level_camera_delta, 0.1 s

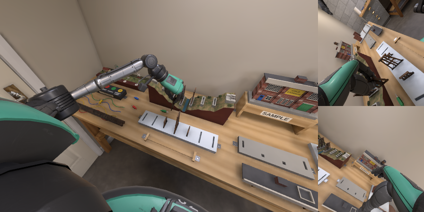R 435 169 145, 0 100 0, 41 0 91, 96, tips 15 -12 123, 21 106 124, 4 106 125, -13 107 122, -28 104 102. L 72 406 423, 13 96 25, -90 1 43, 0, tips 15 -39 124, 24 -53 125, 5 -53 125, -10 -41 57, -22 -41 51. Base. Head 24 46. Camera 1437, -1 73 68, 100 1 0

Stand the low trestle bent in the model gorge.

R500500500500500500500 L555493503501500498500t502487495i498507497m500506497r500499500l500499499 B500500500
